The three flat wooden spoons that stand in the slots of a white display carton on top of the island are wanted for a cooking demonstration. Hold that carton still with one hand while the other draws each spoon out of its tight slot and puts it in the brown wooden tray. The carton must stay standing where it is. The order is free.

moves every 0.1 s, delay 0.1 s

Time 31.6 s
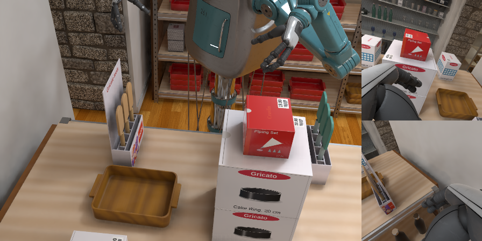C540 R457657581555566450419530450096t515488623i521606624m504606625e438658678 L557641492418558497488489599096t515512623i521394624m504394625e634670531

hold
R500502500 L500503500e496505498
R500509500e499506502 L500509500e491515495
R500517500e498513502 L500516500e488525493
R500523500e499519502 L500523499e487531494
R500527500e499522503 L499528499e486535497
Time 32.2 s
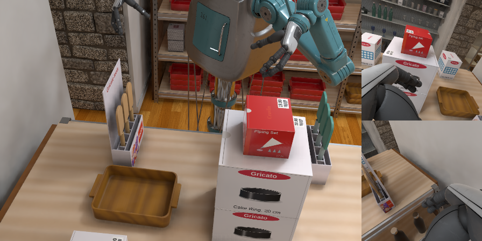C540 R457662581555566450419530451096t515488623i521606624m504606625e437661678 L557646492418558497488489599096t515512623i521394624m504394625e631676530

R499525500e499521502 L499525500e488531497
R500524500e499521501 L500523501e490528497
R500521500e498520500 L500521500e491525496
R500520500e498519500 L500520500e490525495
R500517500e498518499 L501518500e490523493
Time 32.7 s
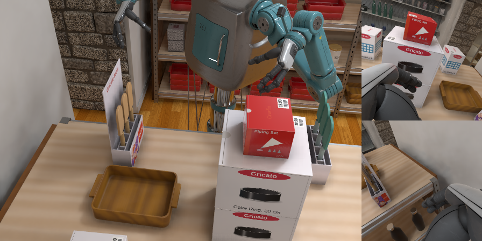C540 R457676581555566450419530451096t515488623i521606624m504606625e437673679 L557659492418558497488489599096t515512623i521394624m504394625e625693528

R500511500e497514498 L500512500e491516492
L500504500e493507494
hold
hold
hold
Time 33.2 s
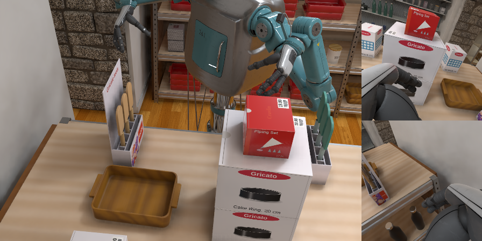C540 R457679581555566450419530450096t515488623i521606624m504606625e436678679 L557663492418558497488489599096t515512623i521394624m504394625e621700525

R500501500
Rt502501500i500502499
Rt527518502i501506497m500506499
Rt554548492i503523487m500519496
Rt555575473i504533479m500533488
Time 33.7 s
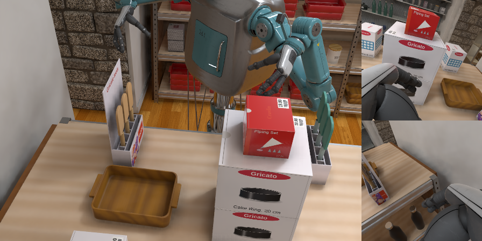C540 R457679581555566450419530450096t533498625i522607624m504610625e436678679 L557663492418558497488489599096t515512623i521394624m504394625e621700525

Rt523587456i505532475m500533484
Rt488571459i503520481m500521486
Ri502508491m500510491
Rt483516492i501504495m500508492
Rt491505499
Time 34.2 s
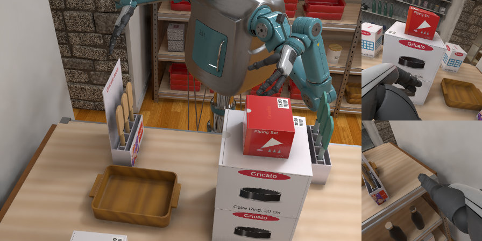C540 R457679581555566450419530450029t561601575i526640601m504649606e436678679 L557663492418558497488489599096t515512623i521394624m504394625e621700525

Rt496502499 L498502501500502500500t500496501i500504501m500504500
L492508503500505501500t500490501i500510501m500510500e504506507
L484515506499510502500t500489501i500512501m500512500e505512512
L478520510499514502500t500487500i500512500m500512500e500519513
L474522514498517503500t500488500i500511500m500512500
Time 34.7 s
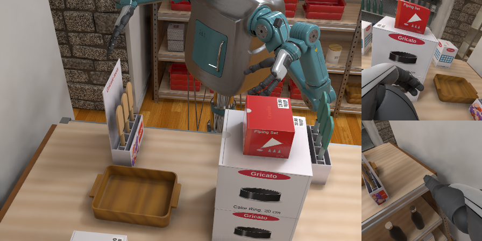C540 R457679581555566450419530450028t556604574i527640601m504654602e436678679 L552667495418556505499489599080t515501625i521406626m504405625e622703528

L472521516498518505500t500488500i500511500m500512500
L472519517497518506500t500487500i500511500m500512500
L473516518496517506500t500489500i500511500m500512500
L474514519496517507500t500490500i500512500m500512500
L476511519495517508500t500491500i500506500m500507500
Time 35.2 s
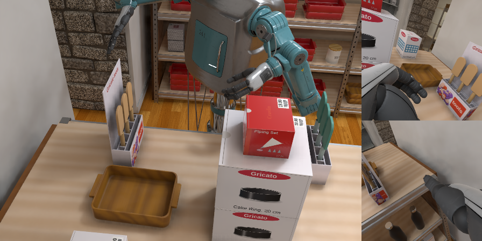C540 R457679581555566450419530450028t556604574i527640601m504654602e436678679 L537677505419550530532497595043t515483625i521424626m504424625e617715535

L477509519495516508500t500498500i500506500m500505500
L478506518494515509500t500497500m500503500
L479504517493515509500t500498499i500503499
L481502515491514508500t501488498i500508498m500504499
L483501513490514508500t500499500i500501500m500501500
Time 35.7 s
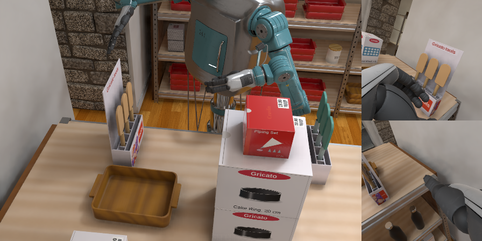C540 R457679581555566450419530450028t556604574i527640601m504654602e436678679 L525681515423542548558514580028t515475624i521433625m504432625e609723541

L484499511489513508500t500494499i500504499m500503499
L486498509489513507500t499503501i500496501m500499500
L487498508488512507500
L489498506487511506500
L490497505486511506500t500502500
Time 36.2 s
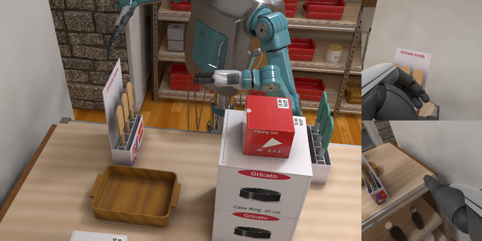C540 R457679581555566450419530450028t556604574i527640601m504654602e436678679 L518680521430544556571538559025t515473624i521433625m504433625e602725540

L491496503485511505500
L491496502485510505500
R500501499500500501500 L492496501485509505500e484496490
R502502496501499503500 L492496501484509505500
R504503492501498505500 L492496500484509505500
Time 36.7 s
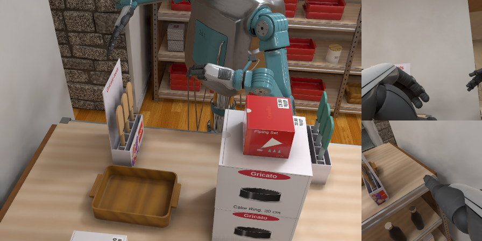C540 R457680581555567450418529450028t556604574i527641601m504654602e436679679 L513678523436553556575559530027t515474624i521432625m504432625e595723535

R505504488501498507500 L492496498484508504500
R506505485502497510500 L492496498484507504500
R507505484502497511500 L491496498483507504500
R507506483502497512500 L490495498483507504500
R507507482502497512500 L489495497483507504500
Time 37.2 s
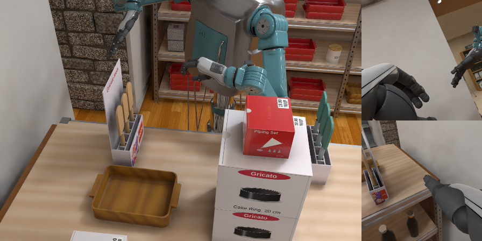C540 R460683574545577455417518447028t556604574i527641601m504654602e436677670 L508677522439564546572569499027t515474624i521432625m504432625e588719528

R508507482502496512500 L489496496483506504500
R508506483503496512500 L488496496482505504500
R508506483502497512500 L486495497482505503500
R508507483502497512500 L484495497482504503500
R508508482502497511500 L483495496482504503500
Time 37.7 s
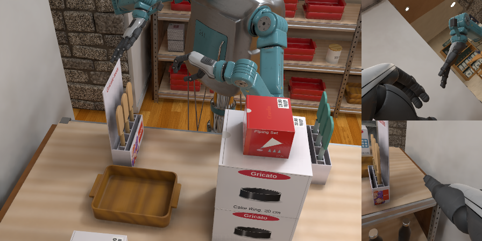C540 R463687564529587461419501442028t556604574i527641601m504654602e437674658 L501675519439573530566568468027t515474624i521432625m504432625e581712522

R508508481502496511500 L482494496482503503500
R509509481502496512500 L481494495482502502500
R510511481502497512500 L480495496481502502500
R509512480502497512500 L479495496481501502500
R509513478502496512500 L478495496481501502500
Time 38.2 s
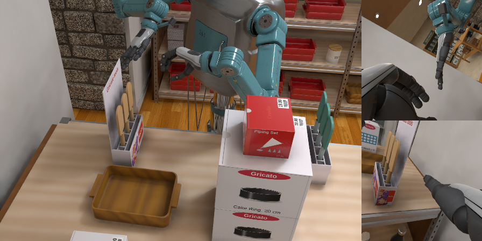C540 R467692554512594467424487436028t556604574i527641601m504654602e440672646 L491672516437577507560555442027t515474624i521432625m504432625e573704517

R510515478502496512500 L478495496481501502500
R510517477502497512500 L478495496481500502500
R511518476502497511500 L479495496481499502500
R512519475502496511500 L479495496482499501500
R512520475502496512500 L479494496482499501500
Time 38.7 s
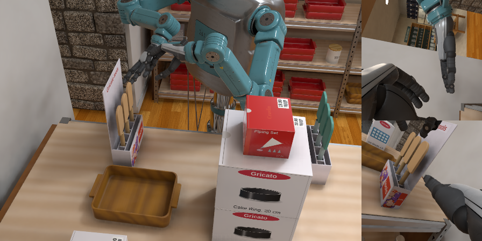C540 R472701542493596471433474431028t556604574i527641601m504654602e447671633 L479669513434573480559533426027t515474624i521432625m504432625e565697514

R511520475502497512500e519494476 L480494496481499501500
R510519476502497511500e519494478 L482495496481500501500
R509516479501497510500e519499480 L483495496482500501500
R508514484501497508500e515504486 L485495497484500501500
R505510489501498505500e511507491 L489495498488500501500
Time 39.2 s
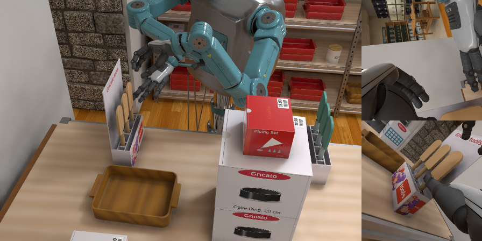C540 R477711529475593474444464425028t556604574i527641601m504654602e458670620 L468666509434561457559507420027t515474624i521432625m504432625e558690513

R503506493500499503500e508507494 L493497499493500501500
Re504504497
L500500500499499500500
R500500500
L500500500500500500500
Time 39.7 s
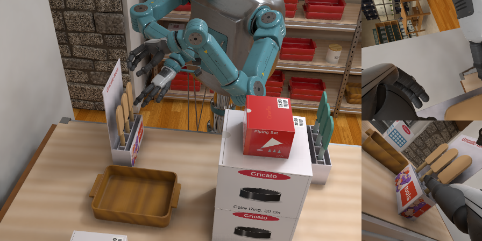C540 R478713527472592474446462425028t556604574i527641601m504654602e461673617 L466665509434556451560500420027t515474624i521432625m504432625e556688513

R499502499 L498503499
R497505497 L493510497
R495509495 L489517496
R494512494 L491520494
R494512494 L495521492
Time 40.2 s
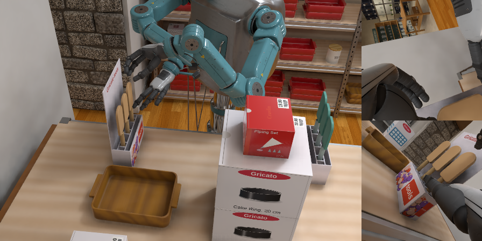C540 R476716525472592474446463425028t556604574i527641601m504654602e462674617 L463670507433556451559500419027t515474624i521432625m504432625e556690514

R497511496 L497521491
R499510497 L498520491
R499509499i500502497 L499520491
R499508500i500502497 L499520490
R499508500 L499519491
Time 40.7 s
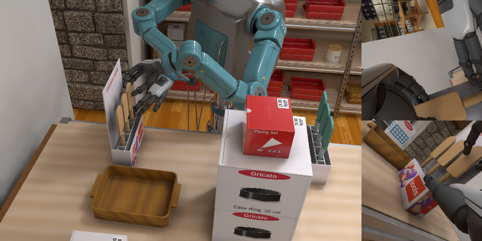C540 R475721524471592473446462425029t556604574i526643598m504654602e463676617 L462681503433556451559500419027t515474624i521432625m504433625e559696516

R499508500 L498515493m500499501e502509504
Ri501500500m501499501 L498508496
Ri502500499
Ri502499500m501498502
Ri502499500m501497503 L499500499
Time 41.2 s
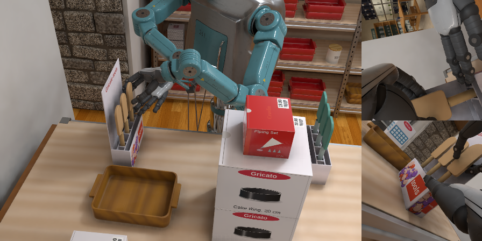C540 R475722523471592472446460425031t556604574i526645595m504655600e463677617 L461685501433556451559500419026t515474624i521432626m504433625e560699517

R500505500i502498500 Lt500498500i500503500m500502500
Rm501497504 Lt500496500i500505500m500505500
Ri502499498m501497504 Lt500496500i500506500
Ri501499499 Lt500496500i500506500m500505500
Ri500497501m500495506 Lt500496500i500506500m500505500
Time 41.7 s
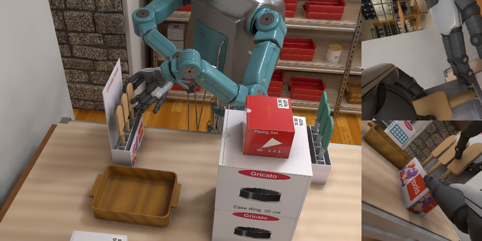C540 R475722523471592473446461425032t556604574i528646592m505656599e463677617 L461685500433556451559500419018t515471624i521438626m504438625e560699517

Ri500497503m500494507 Li500506500m500505500
Ri500497504 Lt500496500i500506500m500505500
Ri500497505m500493508 Lt500496500i500506500m500505500
Ri499497505m500493508 Lt500501500i500502499m500505500
Rm500493508 Lt500499500i500503499m500501500
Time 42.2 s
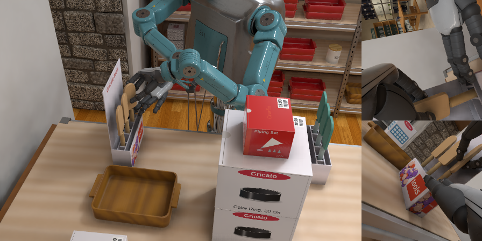C540 R475722523471592473447461425031t556604574i528644593m504655600e463677617 L461685501433556451559500419006t515466625i521445626m504446625e560699517

Ri499497505m500492508 Lt501485495i499511496m500503498
Lt503470487i498519491m500508495
Rm501492508 Lt505461479i498526486m500512493
Ri499496505
Rm501492509 Li496526486m502512493
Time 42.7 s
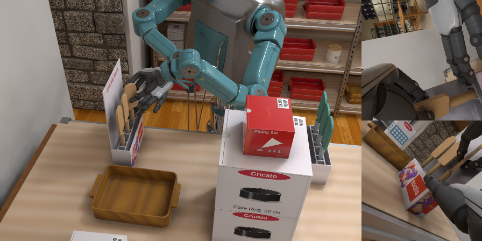C540 R475722523470591472447460425030t556604574i527644595m504654601e463677617 L461685501433556451559500419001t515464624i522447625m502447624e560699517

Ri499496505
Ri499496505
Ri499496505
L499493499
Ri499496505 L499484500
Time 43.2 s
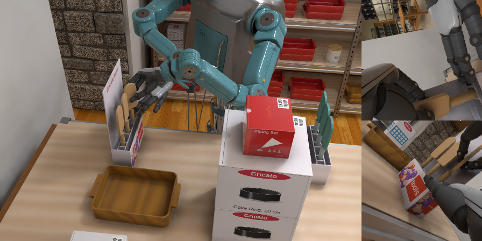C540 R475722523470591472447460425030t556604574i527644596m504654602e463677617 L461684500433556451559500419001t516463623i522447626m507447624e560698516

L499474500
L499468500
L499465500
L499465499
L500470499
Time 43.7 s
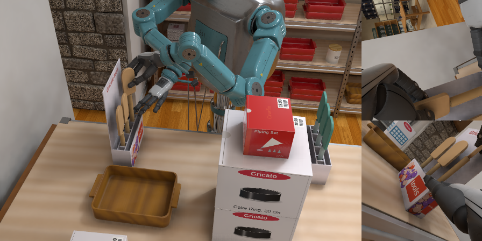C540 R475722523470591472447460425030t556604574i527644596m504653602e463677617 L461669501433556451559500419001t516463623i522447626m507447625e555690514

L500478500
L499488500
Ri500495505
hold
Ri500496504
Ri499496504
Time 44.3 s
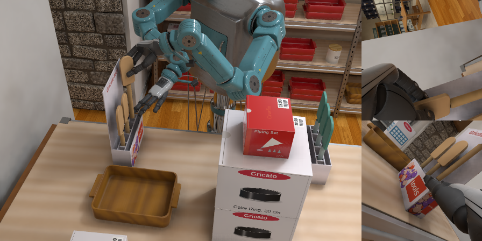C540 R475722523470591472447460426029t556604574i527644597m504653602e463677617 L461661501433556451559500419001t516464623i522447626m507447625e552683513

Rm502492508
Ri499496505
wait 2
L512499498502497500500t506463481m498513493
Ri499496504 L525498497504494499500
R500506501m501493507 L537497495506490499500
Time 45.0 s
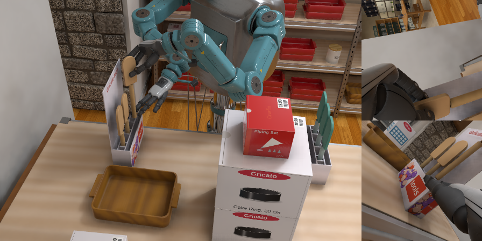C540 R475722523470591472447460426029t556604574i527644597m505653602e463677617 L464661500435557450562501421001t516463624i522447626m505447625e554684513

L543498493508487499500
L540499490510485501500
L532501488510485502500t506463480i497527485m502512494
L521504485510485503500e516510500
Rm500493507 L512506483509484505500e509512503
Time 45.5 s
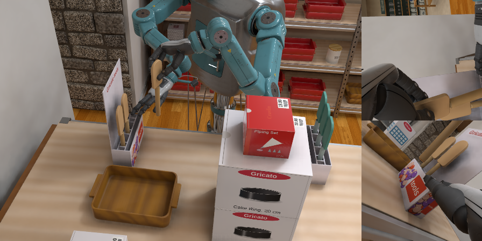C540 R475722523470591472447460425029t556604574i527644597m505653602e463677617 L484661495447565445579514440001t515463624i521447626m504447625e568688509

L506507482509484506500
L504507482509485506500
L504507482508485506500
L503507482508484507500
L503507482508484507500
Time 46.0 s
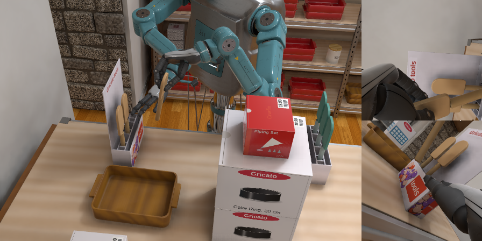C540 R475722523470591472447460425029t556604574i527644597m504653602e463677617 L488665485456569442590531469001t515463624i521447626m505447625e572694511

L503507481508485506500
Ri499495505m501493508 L503507481508485506500m500513492
L503508482508485506500
L503507482508484507500
L504507481508484507500
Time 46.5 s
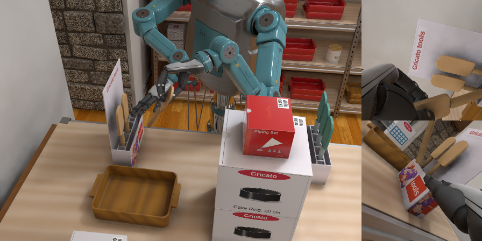C540 R475722523470591472447460425029t556604574i527643597m504653602e463677617 L490669476465573442590545502001t515463624i521447626m506447625e572699514

Rm501494507 L503507482508485506500
Ri499495506 L503507482508485506500
Rm501493507 L503507481508484507500
Rm501491509 L504507481508484507500
Ri499495505m501491508 L504507482508485506500
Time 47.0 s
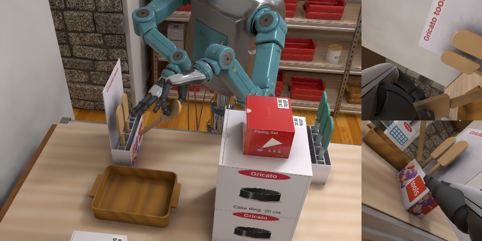C540 R475722523470591472447460425029t556604574i527643597m504653602e463677617 L493673466472578445578553534001t515463624i521447626m506447625e568702516

Rm501495505 L503507482509485506500
Rm501494506 L503507481508484506500
Rm501494506 L503508481508484506500
Rm501494506 L502509482508485507500
L501510483508485508500
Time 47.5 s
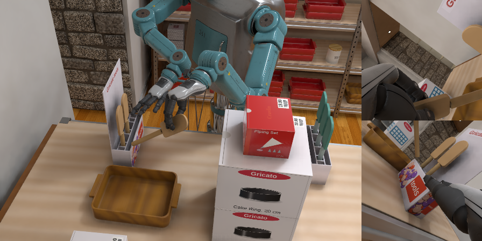C540 R475722523470591472447460425029t556604574i527643597m505653602e463677617 L495677456477584451557552563001t515463624i521447626m506447625e562703519

L500512484508485508500
L499514485508485508500
L497517487507485508500
L495519488507485508500
L495520488507486509500
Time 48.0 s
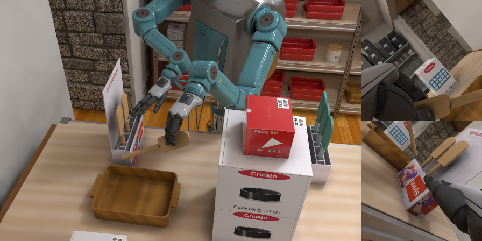C540 R475722523470591472447460425029t556604574i527643597m505653602e463677617 L495685448477587457529548583001t515463624i521447626m506447625e556703522

L495520488507486509500
L495521488508486509500
L494520488508485509500
L494520489507485509500
L494521489507486509500
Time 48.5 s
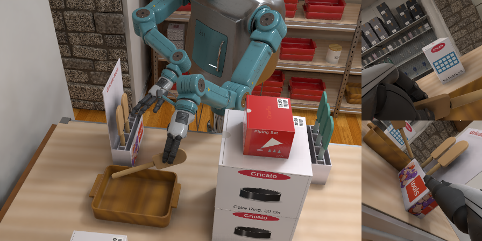C540 R475722523470591472447460425029t556604574i527643597m505653602e463677617 L491696442473589464497537593001t515463624i521447626m506447625e548703525

L494521489507486509500
L493522491507487508500t507463480
Rm500495506 L491523494507488507500e491490499
L489524497507489506500e493488497
L488523498507489505500e492485498
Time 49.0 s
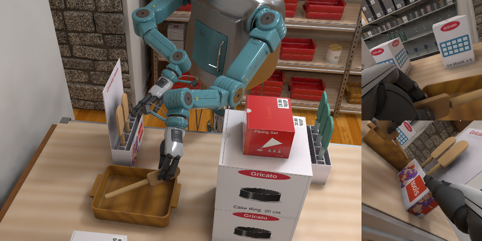C540 R475722523470591472447460425030t556604574i527644596m504654602e463677617 L487708437468589469469521593001t516463624i521447626m506447625e542698527

Ri499495506 L488522499506490505500
L490520500505492504500
L492515500504495503500
L496508500502497502500
L498503500501499501500
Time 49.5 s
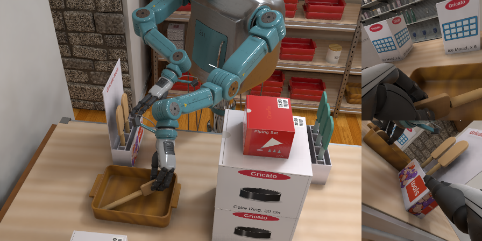C540 R475722523470591472447460425030t556604574i527644597m504654602e463677617 L482718437465590473455510589001t516463624i521447626m506447625e537690526

hold
hold
Lt505472488i498521490m499510495
Lt502490497i499507498m499503499
Lt500501500i500499500m501500500
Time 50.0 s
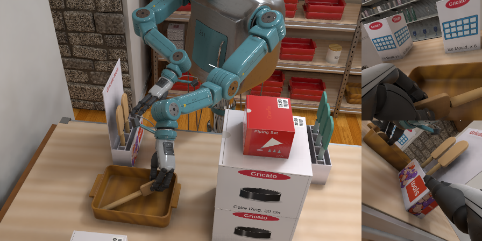C540 R475722523470591472447460425030t556604574i527644597m504654602e463677617 L482719437465590473455509589002t516464624i521447626m505447625e537690526

Lt500501500m501499500
Rm501495505 Lt500501499i500498499m501498499
Lt500501499m500498499
Rm501494506 Lt500504500i500493500m500494500
Lt500507501i500490500m499492501
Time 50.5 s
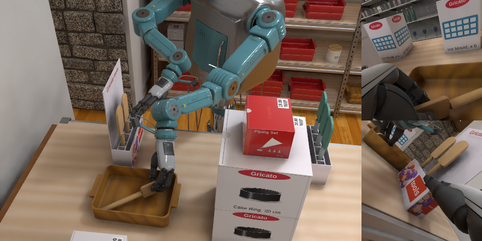C540 R475722523470591472447460425030t556604574i527644597m504654602e463677617 L482719437465590473455509589008t515467623i521444625m506444624e537690526

Lt500504501i500493500
Lt500501500m499496500
Lt500499500
Lm499499500
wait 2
L502489501498503498500t500503500i500497500m500497500
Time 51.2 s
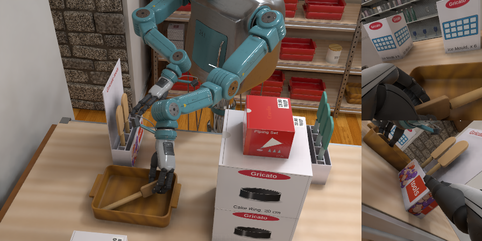C540 R475722523470591472447460425029t556604574i527644597m504653602e463677617 L482718437465590473455509589020t515471624i521436625m504436625e537690526

L504476503495506496500
L505466506492510495500
L505463510491512494500e512515499
L502467513491514493500
L498474514492515493500
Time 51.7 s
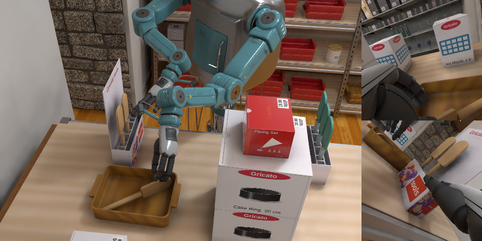C540 R475722523470591472447460425029t556604574i527644597m504653602e463677617 L484705440467589468468522592026t515474624i521433625m504433625e540696526

L494480516492515493500
L493483517492515493500
L493485518492515493500
L494484517492515494500
L494484517492515494500
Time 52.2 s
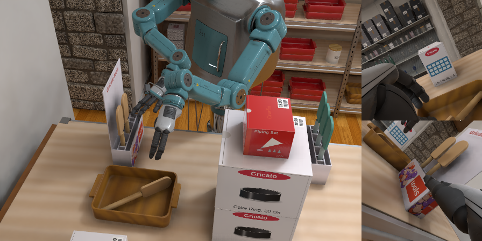C540 R475722523470591472447460425029t556604574i527644597m504653602e463677617 L482693449469588463498539592026t515474624i521433625m504433625e545702527

Ri500494505 L494484517492515493500
L494485517492515493500
L493485517492515493500
L494484517492515493500
Ri499496505 L494484517492515494500
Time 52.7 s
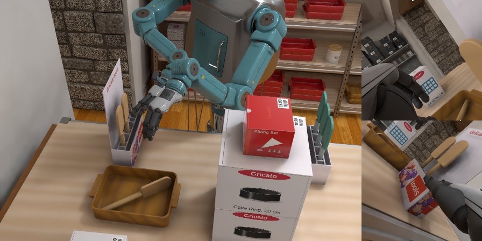C540 R475722523470591472447460425029t556604574i527643596m505653602e463677617 L479685458469585458529551581026t515474624i521433625m504433625e550704525

L495486516492515494500
L496489514492515494500
Ri499494507 L496491513492515494500
Rm500494507 L497492512491514494500
L498494511491514494500
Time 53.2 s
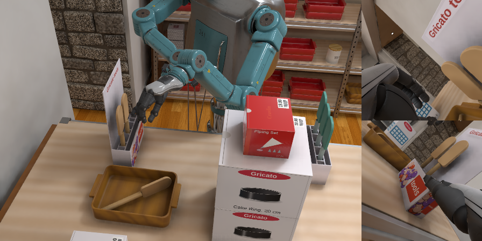C540 R475722523470591472447460425029t556604574i527644596m505654602e463677617 L476677467467582453556557560026t515474624i521433625m504433625e554703522

L498495510491515494500
L498496509491515494500
Rm500495506 L498496510491515494500
Rm500495505 L499496510491515494500
Rm500496505 L499495509491514495500
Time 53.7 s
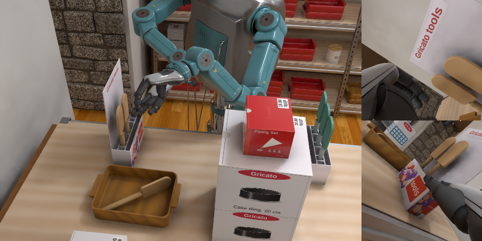C540 R475722523470591472447460425029t556604574i527643597m504654602e463677617 L475674473462577448575558532026t515474624i521433625m504433625e561702518

Ri499494506m500495505 L499495509491514495500
Rm500496505 L499496510491515494500
Rm500495505 L499496509491515494500
L498496509491515494500
L498496509491515494500
